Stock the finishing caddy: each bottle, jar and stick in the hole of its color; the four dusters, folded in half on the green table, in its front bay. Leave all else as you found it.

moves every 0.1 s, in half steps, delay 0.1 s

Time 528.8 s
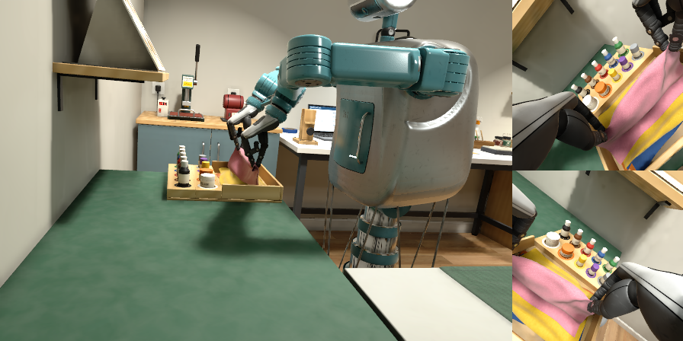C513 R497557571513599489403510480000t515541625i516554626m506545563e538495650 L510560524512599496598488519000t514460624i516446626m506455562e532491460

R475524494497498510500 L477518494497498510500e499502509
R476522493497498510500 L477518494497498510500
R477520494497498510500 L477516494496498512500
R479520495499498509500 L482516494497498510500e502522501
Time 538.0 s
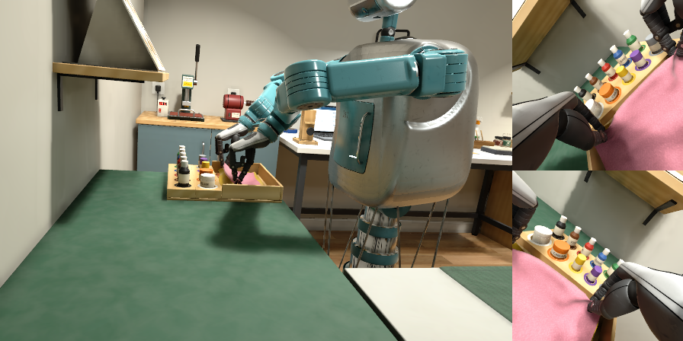C513 R486570568496599485403492478000t515540625i516553626m506545563e535502647 L499570521493599491597509523000t514460624i516446626m506455562e533503462

L500500500
hold
Rt502515494i503483493m500500502 Lt503486495i503517493m500500503
R500498500t501506497i501493497m500499507 L500498500t502495498i501507497m500501506
Rt501496499i500505499m500500508 Lt502505500i500496499m500501510
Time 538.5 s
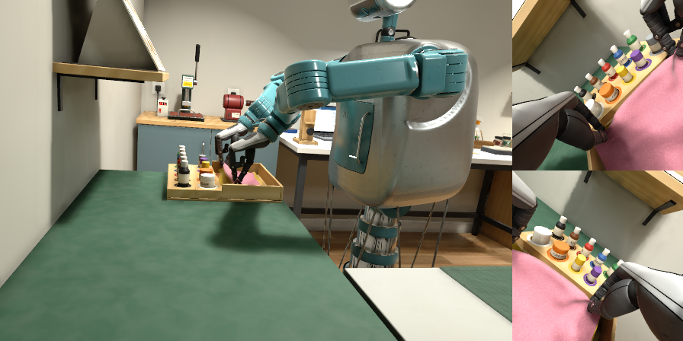C513 R486570567495599484403492478000t515540625i516553626m506545563e535502647 L499570521493599491597509523000t514460624i516446626m506455563e533503462

R500496500t501499500i500501500m500500506 L498496499t502503500i500499499
Rt501493500i499507499m500500502 L498496499500502500500t501507501i499494499m500500505
R500498500t500496500i499504500m500500502 Lt500504501i499496500
R500498500t500494500i499506500m500500502 Lt500505500i499494500m500500501
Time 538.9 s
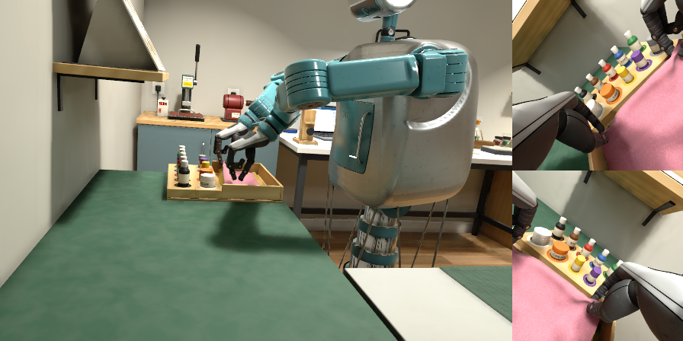C513 R486570567495599484403492478000t515537624i516557626m506544571e535502647 L499570521493599491597509523000t515464624i516443625m506456573e533502461

Rt500497500i500503500 L500498500i499497501
R500498500t500496500i500504500m500500501 Lt500504500i499496500
R502496501m500499501 L500496500
R502492501501502498500t500495500i499505500 L500494500501500498500t500504500i500495500
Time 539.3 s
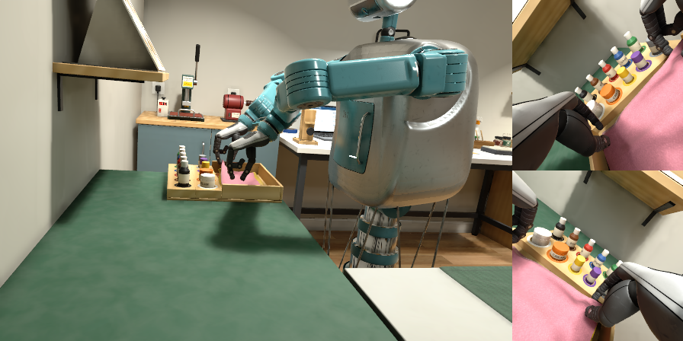C513 R486569567495599484403492478006t515532624i516562625m506544573e535502647 L499569521493599491597509522006t515468624i515438626m506456574e533502461

R504486501502502497500t500497500i499503500 L502488501t500502500i500497500
R506482499501500496500t500495500i499505500 L503484502501502496500t500505500i500495500
R507480500501500496500t500498500i500503500 L506482502502502494500t500502500i500498500
R507480500502502494500t500496500i500505500 L506480502502502494500t501505500i500495500
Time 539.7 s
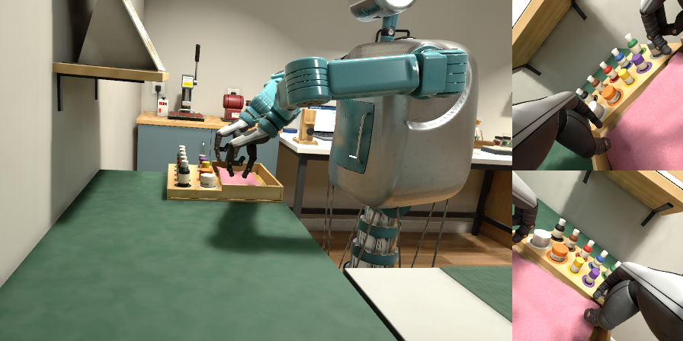C513 R487567568497599485403494478013t515527624i515566625m506544574e535501647 L499567521495599491597507522012t515472624i515434625m506456574e533501460

R507480500502502494500i500503500 L504480501502502494500t501502500i500498500
R506484502501500496500t500496500i500504500 L504482501t500505500i500496500
R506486502501500496500 L504484501501500496500t500503500
hold
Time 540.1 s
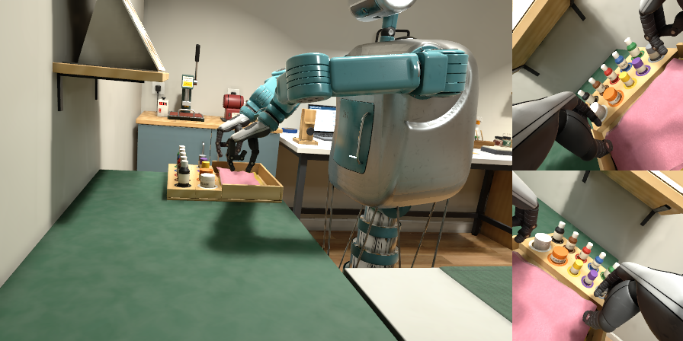C513 R488563568501599486402498479019t515523624i515571625m506543574e535499648 L501563521498600493598503521018t515476624i516430625m506456574e533499459

R500496500 Lt500501500
hold
hold
R500494503t501498500i500501500 L502492497t500502500i500498500
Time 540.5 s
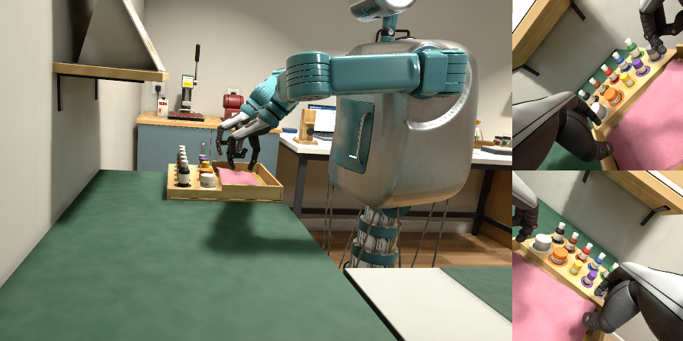C513 R489562568502599486402499479021t515522624i515572625m506543574e535498648 L501562521500600493598502521021t515478624i516428625m506456574e533498459

R504484505501500498500t501496500i500503500 L506482495501502498500t500503500i500497500
R504474508501502496500t500496500i500504500 L509474491501502496500t500504500i500496500e500478486
R506470509501502496500 L511468488501502496500e500474483
R506468512501502496500t500496500i500504500 L510464485501502496500t500505500i499496500
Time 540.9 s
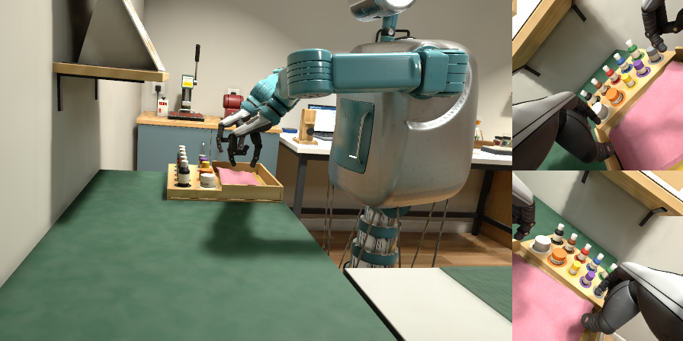C513 R489558569503599487402500480025t515519624i515575625m506543574e536497649 L502559520501600493598500520025t515481624i516425625m506456574e533496457

R506466512501502496500i500502500e508480506 L510466485501502496500t500502500i499498500
R505464511501502496500t500495500i500504500 L512466486501502496500t500505500i500495500
R506466512501500496500t500498500i500502500 L512466486501502496500t500502500i500498500
R506468512502500494500t500495500i500505500 L512466484501502496500t500506500i500494500
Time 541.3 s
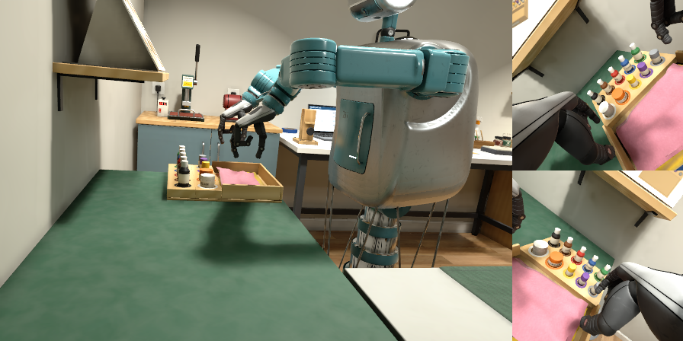C513 R491551571506599487402503481031t515515624i515579625m506543574e538493651 L505551517504600494598497519031t515485624i515421625m506456574e533491452

R507468515t500498500i500502500 L513468482502500494500t500502500i500498500
R503470520502502497500t500494500i500506500 L515470476502500494500t500507500i500494500
R504472525502502497500t500498500i500502500 L518472471t500502500i500498500
R504474530501500496500t500493500i500506500 L521476463500502497500t500507500i500494500
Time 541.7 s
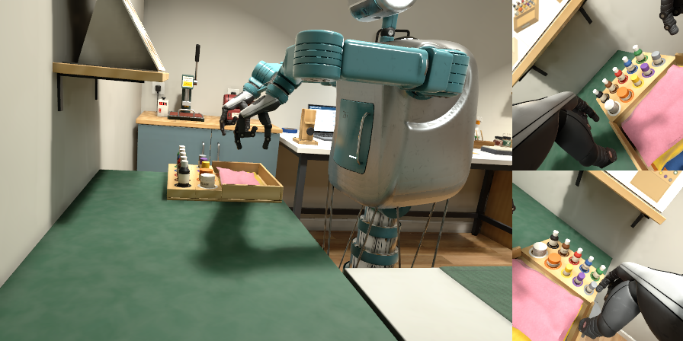C513 R492544575509599488402507482038t515511624i515583625m506543574e541491653 L508544513508600495598493518038t515490624i515417625m506456574e535488447

R502476531501500496500t500498500i500501500 L522478459501500496500t500502500i500498500e517482458
R501480533t500493500i500506500 L521480456501500496500t500507500i500493500
R502480536501500496500t500498500i500502500 L521480456t500503500i500497500
R502480536t500493500i500507500 L521482456500500497500t500507500i500494500
